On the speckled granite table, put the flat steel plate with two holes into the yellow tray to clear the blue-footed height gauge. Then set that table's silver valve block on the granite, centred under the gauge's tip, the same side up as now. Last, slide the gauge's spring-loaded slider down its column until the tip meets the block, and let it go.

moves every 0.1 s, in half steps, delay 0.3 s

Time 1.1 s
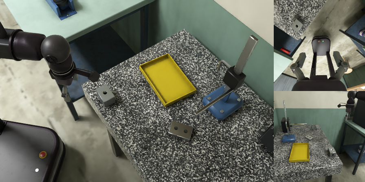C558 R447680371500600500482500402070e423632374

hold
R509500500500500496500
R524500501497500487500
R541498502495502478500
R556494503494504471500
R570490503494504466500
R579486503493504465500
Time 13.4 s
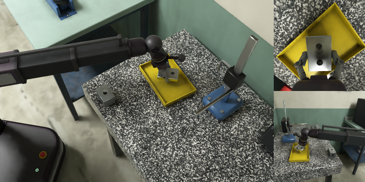C558 R533745433537593493483500401060e491700429

R498522499e498528499
Re501510498
R497500501502500501500
hold
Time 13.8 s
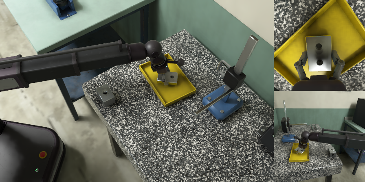C558 R533753433537593493483500401060e491708429

hold
R500496500500500500500
hold
hold
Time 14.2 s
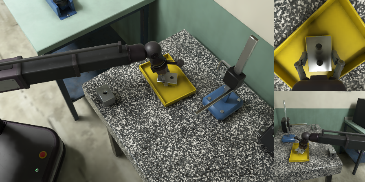C558 R533754433537593493483499401060e490708430

hold
hold
hold
R498502499500500500510
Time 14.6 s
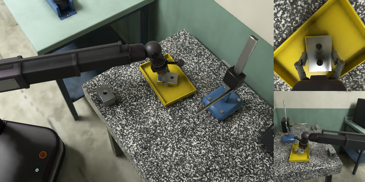C558 R533753433537593493483499401060e491708430

hold
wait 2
R499496502500500496500
R497490501498500486500
R486480502496500476500
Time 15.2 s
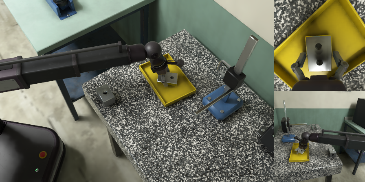C558 R533754433537593493483499401069e491708429

R468474506495502469500
R443476508495510473500
R418486509497520487500
R406496505497530496500
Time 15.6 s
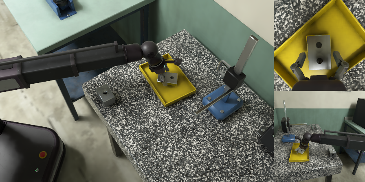C558 R532752433546588492483500401070e485708430

R404498504500534500500
R407500503500536500500
R411500503500536500500
R415502501500536500500
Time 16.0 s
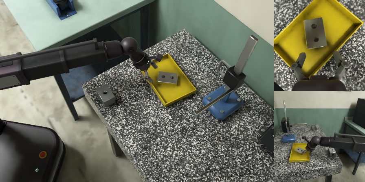C558 R515748435555582482469500405070e465708435

R415500501499536502500
R412500497499536502500
R409500495502534501500
R407500490502534501500
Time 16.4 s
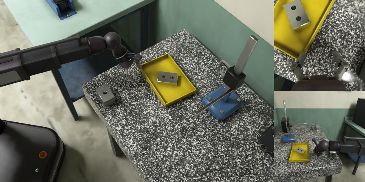C558 R495748435548581468445500417070e448709441

R402500485499534502500
R410504480501528503500
R424506478503520504500
R443506481504514504500
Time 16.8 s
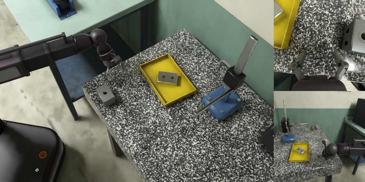C558 R475748433538582457424501434070e433708444

R461506485505510503500
R478504489504506502500
R491502496
hold
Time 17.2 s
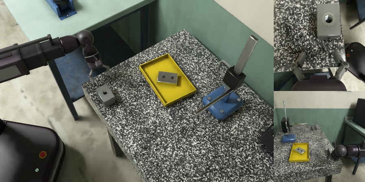C558 R459749429530583452415500447070e421709441

hold
hold
hold
hold
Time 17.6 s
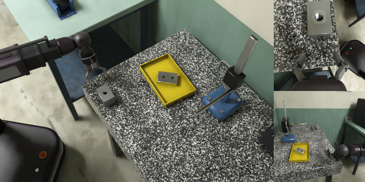C558 R454750428527584453413500450070e419709439

R502500501
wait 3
R508502484504500502500
R515504465505500503500
R524506447507500504500
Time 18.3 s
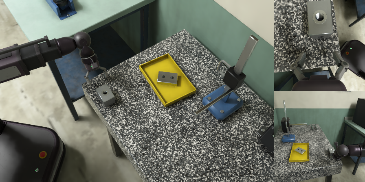C558 R455750428527584453413500450070e419709440

R530506439506498505500
R530506443506500505500
R524504456505500503500
R518502469504500502500
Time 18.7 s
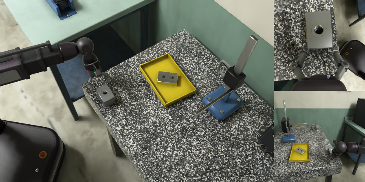C558 R459751419525587457413500450070e422709433

R513502478504500502500
R510502485
R504500491
hold
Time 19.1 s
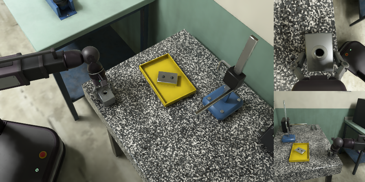C558 R464752410523589460413500450070e428709423

R501500498
R501500498500500500460
R500500500500500500460
R500500500500500500460
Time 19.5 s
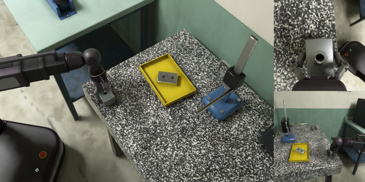C558 R465752408523589461413500450070e429709421

R500500500500500500460
R502500501500500500460
R502500501500500500490
R502500501500500500490
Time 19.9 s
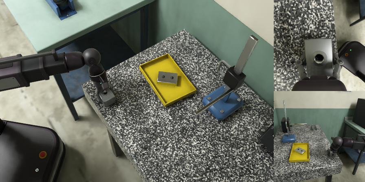C558 R464752408523589461413500450056e429708421

R502500501500500500490
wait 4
R505492498492500494500
R514484494485500490500
R537482483485500490500
R563486471489498495500
R580486464
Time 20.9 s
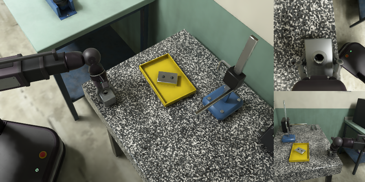C558 R466751408525587457413500450056e429709421

R586490462498498499500e582500469
R584494461e583504467
R587498460500498500500e584508465
R587498460500496500500e584506465
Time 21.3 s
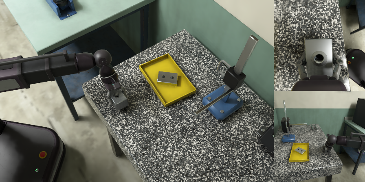C558 R480748401528583452414500449056e440708419

R586496462e584506465
R586496462501496498500e584506465
R586496462e585506464
R587498460500498500500e585506464
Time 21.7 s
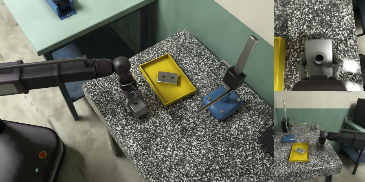C558 R500749392529583453415500447056e459708412

R587496460498496499500e587508465
R587496460e585506464
R584496461500498500500e585506464
R586496462500498500500e587506463
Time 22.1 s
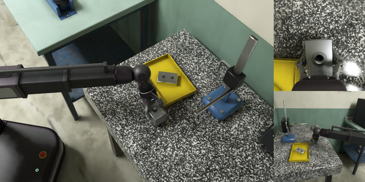C558 R520749383530583454416500445056e478708404

R583498463500498500500e582506465
R569502469505498503500e573506465
R549506477511498505500e560506465
R525508490512498508500e540506473
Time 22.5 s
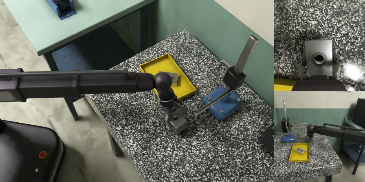C558 R538749375531583454417500444056e497708395

R508508497512500508500e523506480
R502506501511500505500e512506484
R499504502507500504500
R496500503504500502500
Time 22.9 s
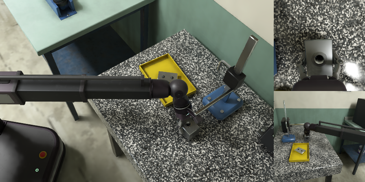C558 R550751370527588461418499443056e511708388

hold
hold
R499492502500500500500
Re500500500
Re500504500
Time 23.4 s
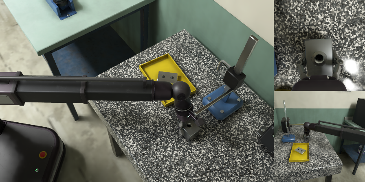C558 R550752369525590464418500443056e513708386

Re500508500
Re500508500
Re500506500
Re500508500
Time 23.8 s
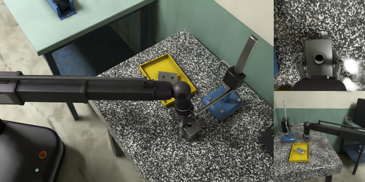C558 R551751369524590465418500443056e513707386

R497504501500500500514e500508500
hold
hold
R500500500
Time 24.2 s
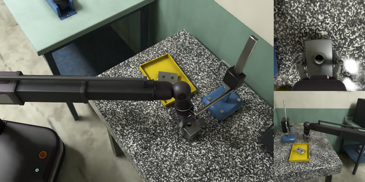C558 R551751369524590465418500443056e513707386

hold
R494500508
R486500520
R478498531497500496500
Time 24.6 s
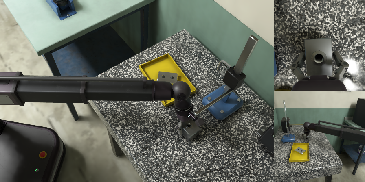C558 R550752369524590465418500443070e513708386

R472494540496500496500
R473494538496500498500
R481496529496500498500
R490498515
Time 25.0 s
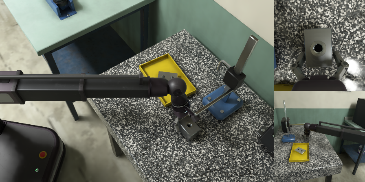C558 R547751375526589463418500443070e510708390

hold
hold
hold
R500496500
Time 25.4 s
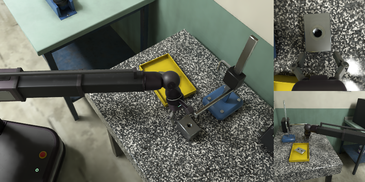C558 R543751380527588462418500443070e505707396

R500490500e500490500
R500480500e500480500
R500470500e500470500
R500460500e499462502
R500452500e498458504
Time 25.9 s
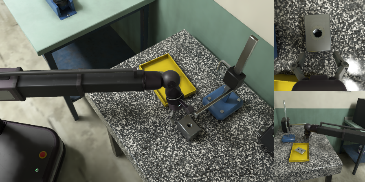C558 R543750380527588462418500443070e505707396

R500444500e496456504
R500444500e496456504
R500444500e498458504
R500446500e499458502
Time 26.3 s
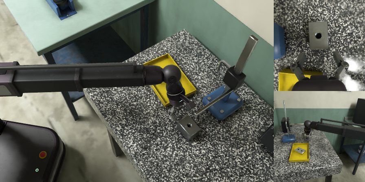C558 R543740380527588461418500443070e505698396

R500444500e499458502
R500446500e499458502
R500446500e499456502
R500446500e500458500
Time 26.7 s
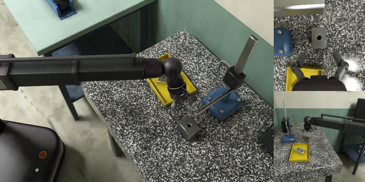C558 R543730380528588460418500443070e505688397

R500446500e500458500
R500446500e500458500
R500448500e500456500
R500446500e499458502
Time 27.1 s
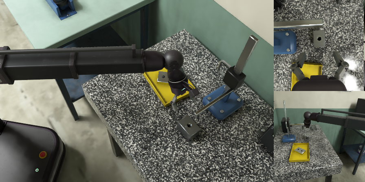C558 R543721380528588460418500443070e505678397

R500448500e499458502
R500448500e500458500
R500446500e499458502
R500444500e499458502
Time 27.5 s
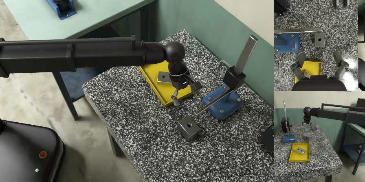C558 R543710380528588460418500443070e505668397

R500448500e500458500
R500448500e500458500
R501452498e501458498
R500460500e502458496
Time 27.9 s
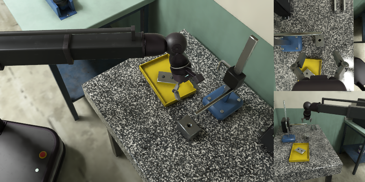C558 R543700380528587460418500443070e505658397

R500472500e501470498
R500486500e500486500
hold
hold
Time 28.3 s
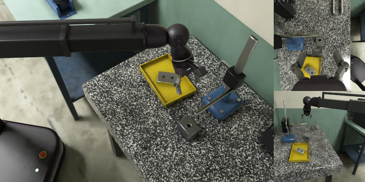C558 R543691380527588462418500443070e505649396

R520500514500492500460
R540500531500484500460
R557500543500474500460
R563500549502466501460
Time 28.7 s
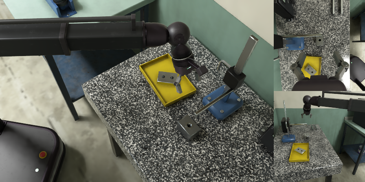C558 R544690380527588462419500442070e505647396

R560500545502464501460
R555500543500464500460
R553502542500462500500
R553502542502462501500
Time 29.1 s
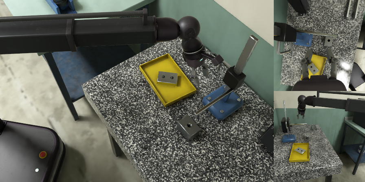C558 R556690390534589469433500426032e513647401

R555500543502464501500
R557500543500464500500
R555500543500468500500
R549500537502474501500
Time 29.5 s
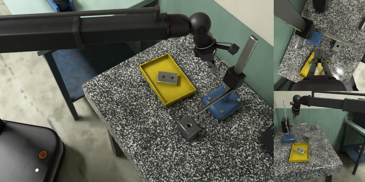C558 R566690398540589479453500412000e522647405

R537500529502482501500
R528500520500490500500
R514500512
R503500504500498500500
